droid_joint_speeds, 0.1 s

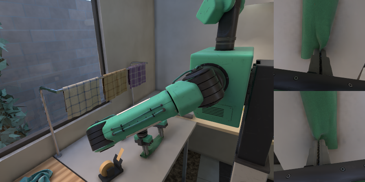R joints 43 29 -82 103 57 -88 -17, 395 -80 33, -19 -1 -98, 98 1 -19, 2. L joints 60 36 -105 107 66 -70 -12, 393 133 33, -18 -1 -98, -98 -1 18, 2. Torso joints 793. Base. Camera -40 773 730, 56 -75 -34, -81 -58 -5

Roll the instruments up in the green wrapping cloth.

[-0.01, -0.01, 0.00, -0.03, 0.04, -0.01, -0.02, 1.00, -0.02, -0.01, 0.00, -0.05, 0.08, -0.01, -0.06, 1.00, 0.000, 0.000, 0.000, 0.00]
